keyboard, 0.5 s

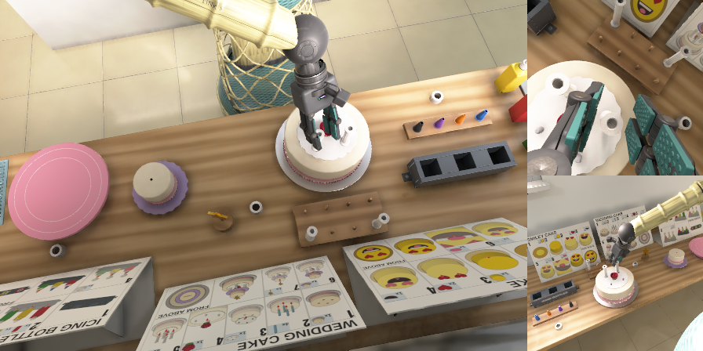R 95 723 354, 21 90 -38, -86 -1 -51, 38. Base. Camera 915, -5 94 33, 100 6 0

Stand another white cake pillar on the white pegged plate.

> d35 r20 s45 q1 z3
